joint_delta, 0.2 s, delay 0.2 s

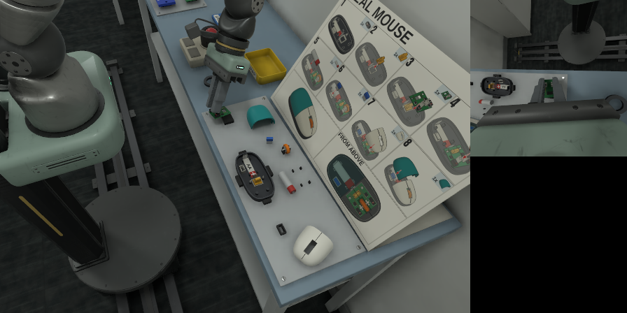R joints 24 26 20 126 -31 58 16, 346 -106 48, -42 -27 -87, -11 96 -24, 15. Torso joints 486. Camera 188 -604 558, 23 55 -80, 92 -38 1

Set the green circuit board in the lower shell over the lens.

R595466517526369437239495
